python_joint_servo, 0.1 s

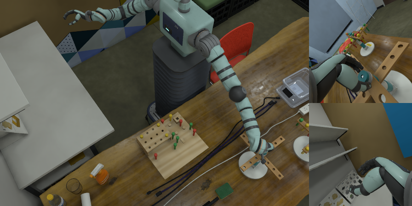R joints 24 44 0 120 134 99 -88, 526 -426 580, 97 -4 -23, -1 -99 15, 42, tips 13 12 104, 18 67 105, 3 67 105. L joints -1 64 33 32 51 -113 143, 45 815 247, 0 1 -100, 98 -21 0, 39, tips 13 -14 104, 18 -65 105, 3 -65 105. Torso joints 427. Base. Camera 849 930 1809, -28 -41 -87, -80 60 -3
right.servo_j([0.417, 0.769, -0.003, 2.100, 2.346, 1.723, -1.532])
right.gripper.move(0.042)
right.move_thumb(0.013, 0.012, 0.104)
right.move_index(0.018, 0.067, 0.105)
right.move_middle(0.003, 0.067, 0.105)
left.servo_j([-0.012, 1.111, 0.580, 0.554, 0.888, -1.968, 2.493])
left.gripper.move(0.039)
left.move_thumb(0.013, -0.014, 0.104)
left.move_index(0.018, -0.065, 0.105)
left.move_middle(0.003, -0.065, 0.105)
torso.move(0.427)
base.move(0.000, 0.000, 0.000)

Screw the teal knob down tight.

right.servo_j([0.415, 0.769, -0.002, 2.102, 2.347, 1.724, -1.532])
right.move_index(0.017, 0.066, 0.105)
left.servo_j([0.016, 1.120, 0.576, 0.510, 0.883, -1.972, 2.506])
left.move_middle(0.003, -0.066, 0.105)
